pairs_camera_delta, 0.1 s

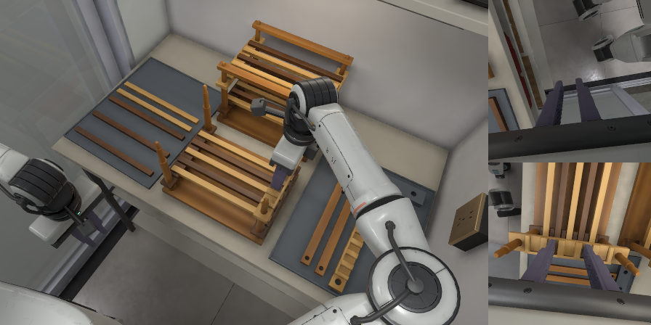R 87 25 757, -9 49 87, 49 -74 46, 53. L -336 163 759, -4 51 86, -52 72 -45, 24. Base. Camera 846, 4 -51 -86

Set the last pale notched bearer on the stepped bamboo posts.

R: position x=+0 y=-6 z=-9 | base forward=+0 left=+0 turn_left=+0.0
